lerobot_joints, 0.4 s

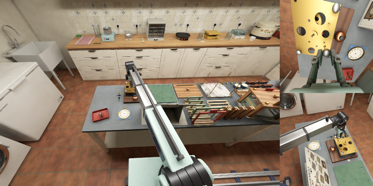R joints -16 90 165 165 0 -90 -86, 808 220 175, 0 0 -100, -98 -21 0, 24. Torso joints 711. Base. Head -2 48. Camera 34 167 900, 67 -3 -74, -4 -100 0
{"j1.pos": -16.2, "j2.pos": 90.1, "j3.pos": 165.2, "j4.pos": 165.2, "j5.pos": 0.1, "j6.pos": -90.2, "j7.pos": -86.2, "grip.pos": 25, "t1.pos": 711.0, "forward.pos": 0.0, "left.pos": 0.0, "turn_left.pos": 0.0, "pan.pos": -2.5, "tilt.pos": 47.6}

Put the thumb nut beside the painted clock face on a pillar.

{"j1.pos": -8.6, "j2.pos": 89.7, "j3.pos": 197.7, "j4.pos": 197.7, "j5.pos": -0.1, "j6.pos": -89.6, "j7.pos": -132.9, "grip.pos": 0, "t1.pos": 711.0, "forward.pos": 0.0, "left.pos": 0.0, "turn_left.pos": 0.0, "pan.pos": -2.5, "tilt.pos": 47.6}
